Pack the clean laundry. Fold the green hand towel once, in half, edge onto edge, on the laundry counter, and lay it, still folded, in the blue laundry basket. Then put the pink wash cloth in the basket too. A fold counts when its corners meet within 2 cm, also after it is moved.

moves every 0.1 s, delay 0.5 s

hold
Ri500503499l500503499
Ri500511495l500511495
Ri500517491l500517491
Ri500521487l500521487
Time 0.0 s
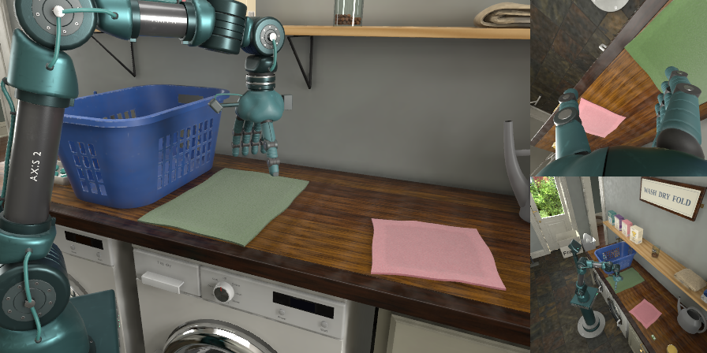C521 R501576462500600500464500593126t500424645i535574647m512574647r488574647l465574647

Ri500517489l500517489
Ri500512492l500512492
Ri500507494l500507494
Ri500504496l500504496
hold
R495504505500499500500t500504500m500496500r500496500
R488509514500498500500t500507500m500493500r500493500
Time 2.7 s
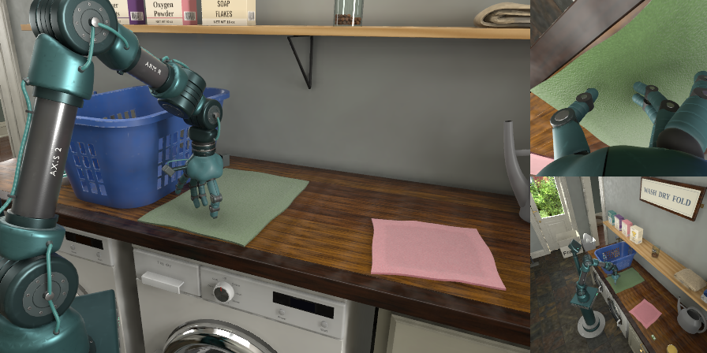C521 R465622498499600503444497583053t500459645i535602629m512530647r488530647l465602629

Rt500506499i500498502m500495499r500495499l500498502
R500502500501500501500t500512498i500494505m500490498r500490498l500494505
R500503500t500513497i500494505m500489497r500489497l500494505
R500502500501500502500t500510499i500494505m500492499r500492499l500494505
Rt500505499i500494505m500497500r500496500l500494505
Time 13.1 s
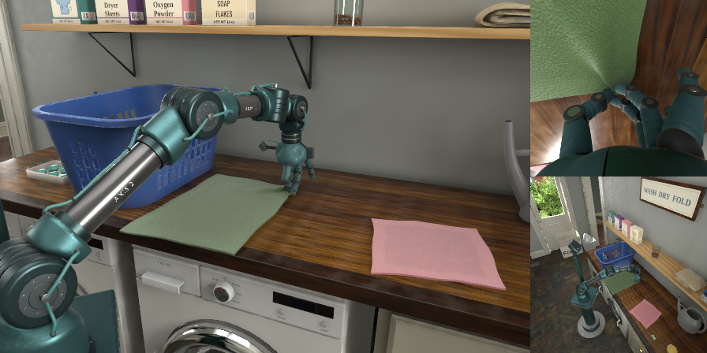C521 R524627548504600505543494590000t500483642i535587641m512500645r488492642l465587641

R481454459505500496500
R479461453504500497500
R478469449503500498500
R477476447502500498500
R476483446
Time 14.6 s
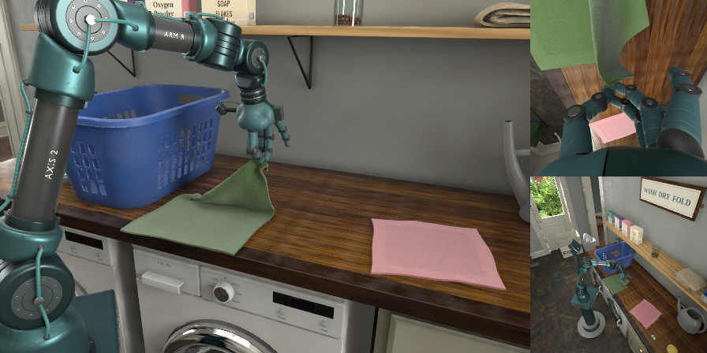C521 R502586497514597518541477588000t500483642i535578645m512500645r488492643l465578645

hold
hold
hold
hold
R495504491499499500500
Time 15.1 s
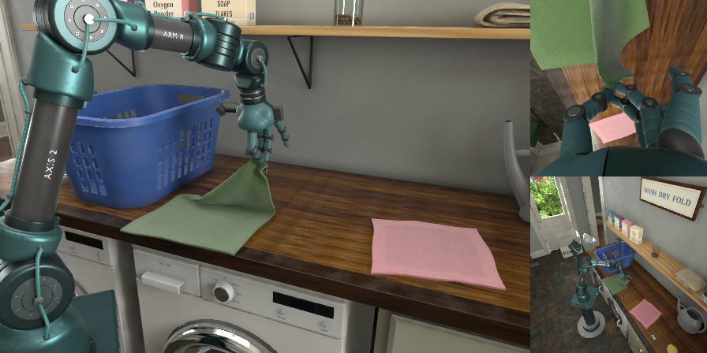C521 R502586497514597519541477588000t500483642i535578645m512500645r488492643l465578645

R490508481
R485514471499498500500
R482520465500497500500
R481526463500497501500
R483532463
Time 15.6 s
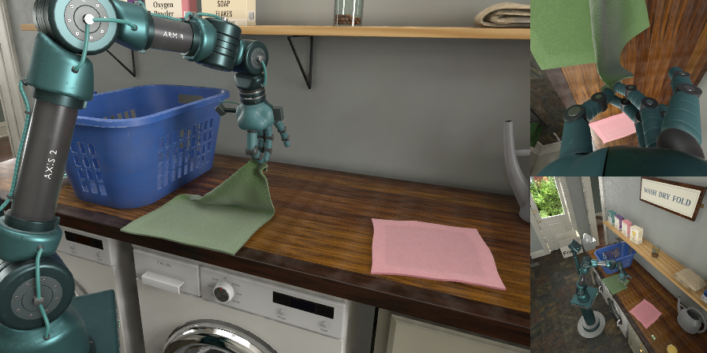C521 R502586497514597519541477588000t500483642i535578645m512500645r488492643l465578645

R485538468500499501500
R487541472
R491543480
R494542486500500501500
R496534491
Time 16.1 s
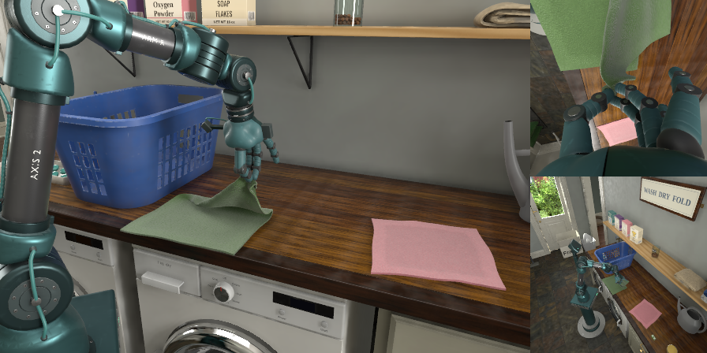C521 R494594483513597519537478590000t500483642i535578645m512500645r488492643l465578645

R498522495
R499512498
hold
Rt500518492
hold
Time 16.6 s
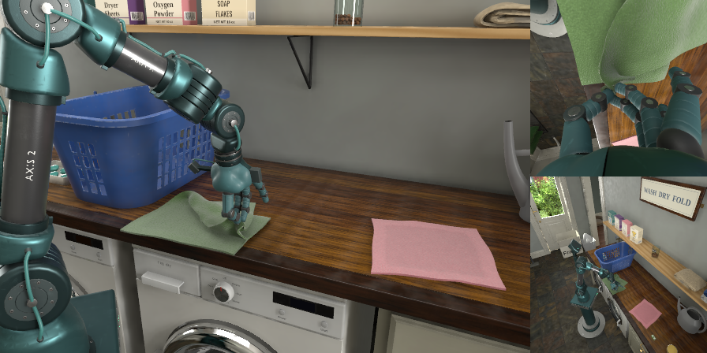C521 R488616470512597519537478590000t500483642i535578645m512500645r488492643l465578645

R501499501
R502490506498500500500
R504478511497500500500
R506467518496500501500
R509460522497500502500
R511459527498499502500
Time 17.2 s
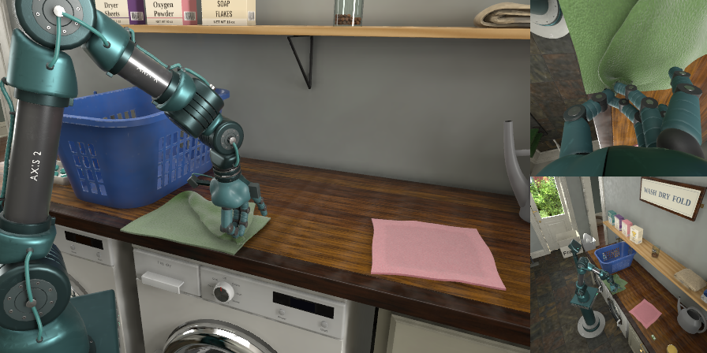C521 R487622468511597519537478590000t500484642i535578645m512500645r488489641l465578645

R512460530
R514463534499500500500
R514465536
R515471539
R517474542
